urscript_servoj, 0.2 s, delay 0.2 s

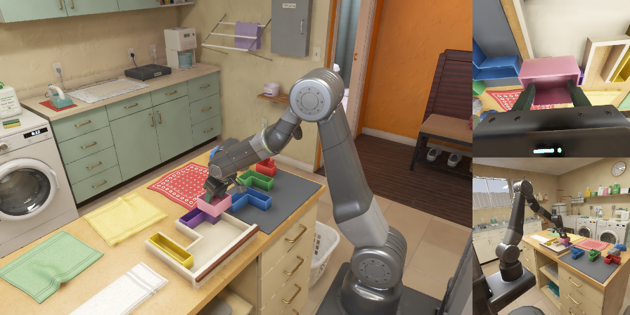R joints -5 33 92 -8 33 17, 613 -35 129, 38 -4 -92, 10 99 0, 61. Torso joints 468. Camera -8 695 807, 51 -72 -48, -82 -57 -3
servoj([-0.0844, 0.5767, 1.6069, -0.1396, 0.5765, 0.2898])
rq_move(113)
set_torso([0.468])

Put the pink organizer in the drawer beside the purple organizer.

servoj([-0.1803, 0.6506, 1.6194, -0.2232, 0.5008, 0.4583])
rq_move(105)
